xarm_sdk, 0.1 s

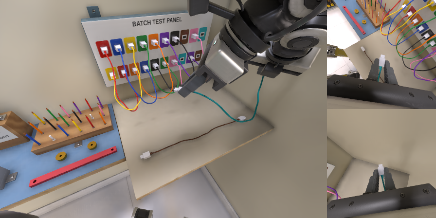R 513 -240 202, 63 -32 -71, -45 -89 0, 15. L 361 -3 223, 16 51 -85, 97 -24 4, 15. Base. Head 9 46. Camera 120 12 396, 69 11 -71, 15 -99 0
right.set_servo_cartesian([513.0, -239.9, 201.6, -179.7, -44.8, -27.2])
right.set_gripper_position(114)
left.set_servo_cartesian([360.7, -3.4, 222.8, 177.4, -31.9, 77.7])
left.set_gripper_position(114)
base.move(0.0, 0.0, 0.0)
head.move(8.8, 45.6)

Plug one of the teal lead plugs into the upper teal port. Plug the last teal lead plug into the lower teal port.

right.set_servo_cartesian([531.8, -228.8, 230.7, -180.0, -43.6, -17.7])
right.set_gripper_position(0)
left.set_servo_cartesian([402.2, -11.6, 256.7, 177.3, -32.3, 67.8])
left.set_gripper_position(0)
base.move(0.1, 0.1, 0.0)
head.move(8.6, 45.5)
